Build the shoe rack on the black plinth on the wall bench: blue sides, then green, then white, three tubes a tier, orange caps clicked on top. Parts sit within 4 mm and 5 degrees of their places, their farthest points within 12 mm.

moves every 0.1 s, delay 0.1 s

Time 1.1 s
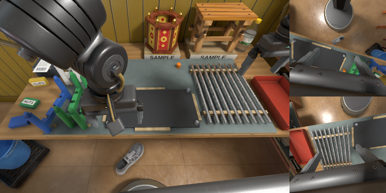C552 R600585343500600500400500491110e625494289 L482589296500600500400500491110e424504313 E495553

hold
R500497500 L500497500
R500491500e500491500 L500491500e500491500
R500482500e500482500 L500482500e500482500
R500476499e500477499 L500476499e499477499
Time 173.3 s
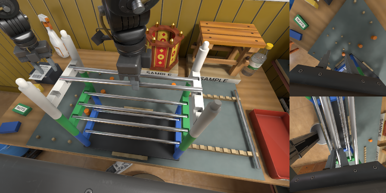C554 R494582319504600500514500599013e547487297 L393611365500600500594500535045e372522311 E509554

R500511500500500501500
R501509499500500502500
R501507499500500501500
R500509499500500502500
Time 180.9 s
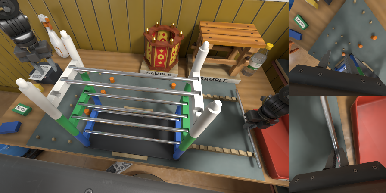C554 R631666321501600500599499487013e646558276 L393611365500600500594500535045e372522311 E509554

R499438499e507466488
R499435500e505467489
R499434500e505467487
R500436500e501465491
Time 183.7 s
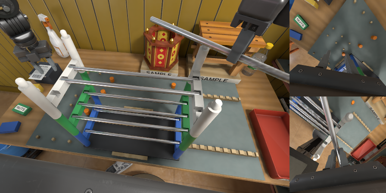C554 R546549311503600500567498574013e595471272 L393611365500600500594500535045e372522311 E509554

R435495492499480500500
R435496492499479500500
R435500492499479501500
R438507492499480501500e448501505
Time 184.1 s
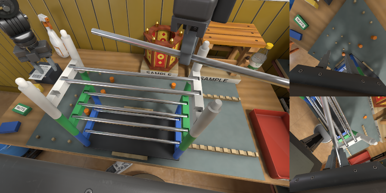C554 R518547308504600500542498591013e573469276 L393611365500600500594500535045e372522311 E509554

R447523493500483501500
R457539495500486501500
R473552497500491501500
R488555500500496501500
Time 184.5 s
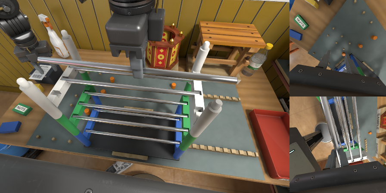C554 R496556305505600500517499598013e554472282 L393611366500600500594500535045e373522311 E509554

R497546501
R501532500
R501516499
hold
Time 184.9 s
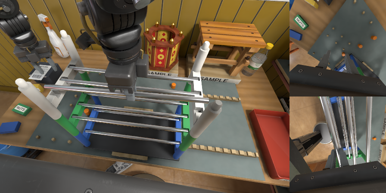C554 R492575304504600500514500599013e549481291 L393611365500600500594500535045e372522311 E509554

hold
hold
hold
hold
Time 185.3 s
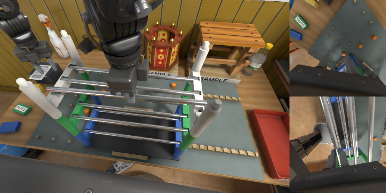C554 R492577304504600500514500599013e549482293 L393611365500600500594500535045e372522311 E509554

hold
R501499500
hold
R501500500
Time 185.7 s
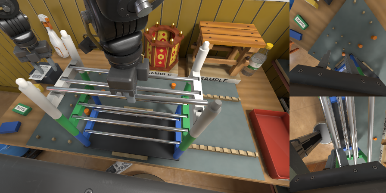C554 R492576305504600500514500599013e549482292 L393611365500600500594500535045e372522311 E509554

hold
hold
R500505499
R500511499499500499500
R500515499
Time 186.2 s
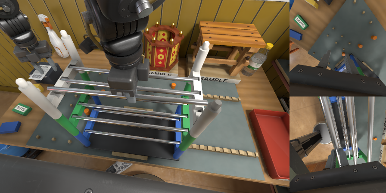C554 R492577304504600500514500599013e549483293 L393611365500600500594500535045e372522311 E509554

R500516500
R500515500
R500514500
R501511500500500501500
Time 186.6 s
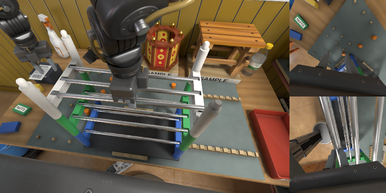C554 R492584304504600499514500599013e547486296 L393611365500600500594500535045e373522311 E509554

R501509499500500501500
R501507499500500501500
R500509499500500502500
hold
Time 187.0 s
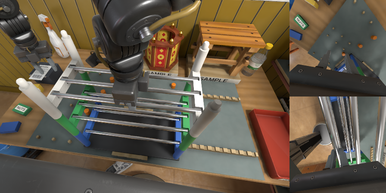C554 R492586305502600500514500599013e548488298 L393611366500600500594500535045e372522311 E509554

hold
hold
hold
R501506499
R501503499500500501510
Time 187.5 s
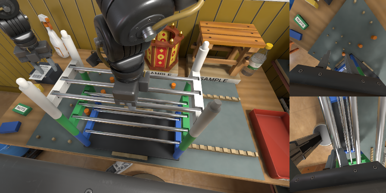C554 R492586305501600500514500599013e548488298 L393611366500600500594500535045e372522311 E509554

R501503499500500500507e500499499
Re499499499
R500502500
hold
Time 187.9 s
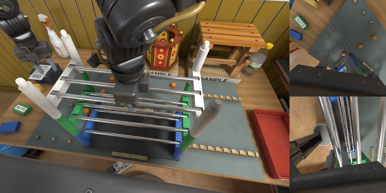C554 R492587304501600500514500599020e548488297 L393611365500600500594500535045e372522311 E509554

hold
R500498500
R501489500
R502478503500501501500
R508466512502504502500
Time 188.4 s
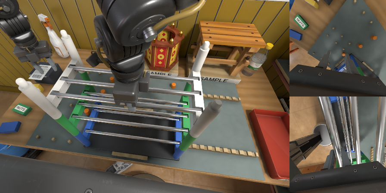C554 R492585304501600500514500599020e549487297 L393611365500600500594500535045e372522311 E509554

R515463523505508502525
R523475537507512503500
R529494549509516505500
R533508555509518507500e532509511
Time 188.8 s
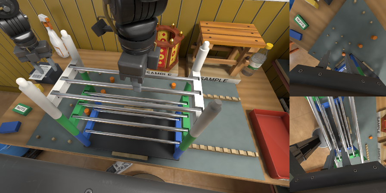C554 R498572314498600506525494597024e558481293 L393611366500600500594500535045e372522311 E509554

R534514556509518507500
R534516555510518507500
R532516554510518508500
R532516554509517509500
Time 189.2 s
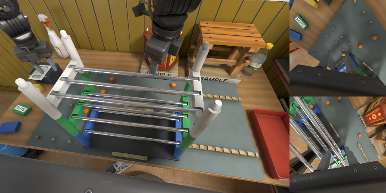C554 R512577337492597521550486585045e571486298 L393611365500600500594500535045e372522311 E509554

R533516555509517510500
R533516555509517511500e530525511
R533517555508517511500e528526510
R533517555508517512500e527530511
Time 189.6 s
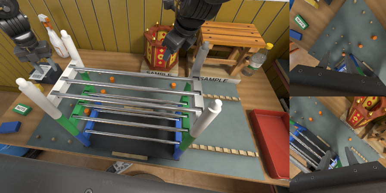C554 R525583360485592535571485568045e584497304 L393611365500600500594500535045e372522311 E509554

R531518553508516512500
R529525550508515512500
R527534546507513511500
R522546536505510509500
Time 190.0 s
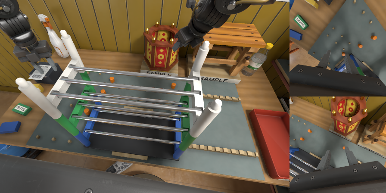C554 R538592383480585549587493548045e595510309 L393611365500600500594500535045e372522311 E509554

R515554525504507507500
R507560514e503545511
R502563505502501502500e499545510
R498564500e499550508
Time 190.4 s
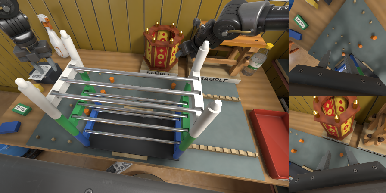C554 R546613394478580555592500538045e599530314 L393611365500600500594500535045e372522311 E509554

R498566499e498555506
R499564500
R499560500
R499547499
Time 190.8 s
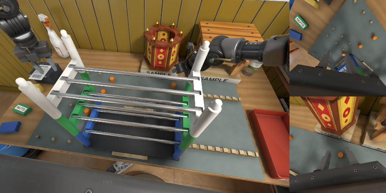C554 R546640395477580556592500538045e598551316 L393611365500600500594500535045e372522311 E509554

R498531499
R499515499
hold
hold
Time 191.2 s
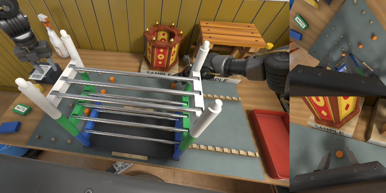C554 R546655394477580556592500538045e595562316 L393611365500600500594500535045e372522311 E509554

hold
R500500500
hold
R499500499
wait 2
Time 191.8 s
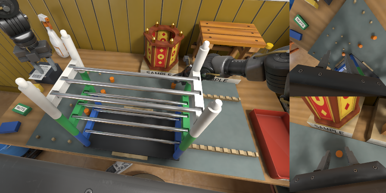C554 R546655394477580556592500538045e595562316 L393611365500600500594500535045e372522311 E509554

R500500500
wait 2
R500508500
R500516500
R500523500499501500500
